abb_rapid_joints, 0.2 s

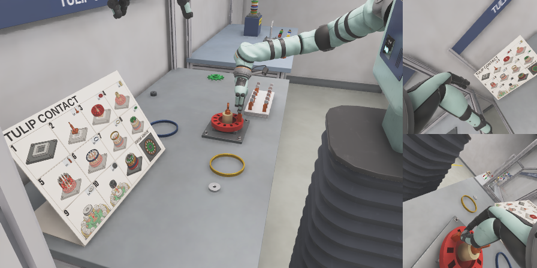R joints 28 56 -38 84 124 -79 -55, 417 -278 93, 0 5 -100, 2 100 5, 0, tips 13 31 104, 14 48 106, 5 38 53. L joints 91 82 -58 110 116 -106 91, 466 277 500, 0 0 -100, -99 -14 0, 81, tips 13 10 103, 18 -89 104, 3 -89 105. Torso joints 401. Base. Camera 266 684 563, 25 -82 -51, -95 -30 1
T_ROB_R: MoveAbsJ [28.4,56.1,-38.3,83.7,124.4,-79.4,-55.4], vmax, fine, tool0;
T_ROB_R: g_MoveTo 0.0;
T_ROB_R: Set_thumb [13.1,31.2,104.2];
T_ROB_R: Set_index [13.6,47.9,105.6];
T_ROB_R: Set_middle [5.0,37.7,52.8];
T_ROB_L: MoveAbsJ [90.8,81.9,-57.6,110.3,115.6,-106.1,91.3], vmax, fine, tool0;
T_ROB_L: g_MoveTo 80.6;
T_ROB_L: Set_thumb [12.7,10.3,103.3];
T_ROB_L: Set_index [17.8,-89.0,104.3];
T_ROB_L: Set_middle [3.4,-89.5,105.3];
Set_torso [400.5];
Set_base [0.0,0.0,0.0];

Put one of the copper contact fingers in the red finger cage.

T_ROB_R: MoveAbsJ [28.5,56.1,-38.3,83.7,124.4,-79.4,-55.3], vmax, fine, tool0;
T_ROB_R: Set_thumb [13.1,29.4,104.4];
T_ROB_R: Set_index [13.7,49.4,105.9];
T_ROB_R: Set_middle [5.0,37.7,52.7];
Set_base [0.0,-0.1,0.0];
